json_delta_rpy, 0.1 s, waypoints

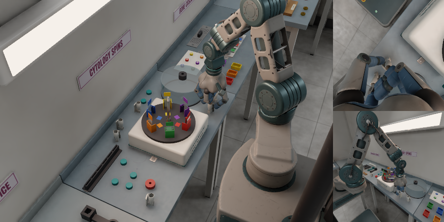R 362 -304 55, 0 0 -100, 100 -8 0, 34, tips 0 -27 157, -23 0 96, 0 26 157, 16 0 128. Base. Camera 25 736 1055, 33 -64 -69, -89 -45 -1

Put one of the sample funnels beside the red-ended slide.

{"arm": {"position": {"x": -0.3, "y": 0.1, "z": 0.5}, "rotation": {"roll": 0.2, "pitch": 0.7, "yaw": -0.1}, "grip": 0.19, "thumb": {"thumb_x": 0.0, "thumb_y": 4.5, "thumb_z": 0.0}, "index": {"index_x": -0.8, "index_y": 0.0, "index_z": 1.5}, "middle": {"middle_x": 0.0, "middle_y": -4.5, "middle_z": 0.0}, "ring": {"ring_x": 3.1, "ring_y": 0.0, "ring_z": -3.3}}, "base": {"forward": 0.1, "left": 0.0, "turn_left": 0.0}}
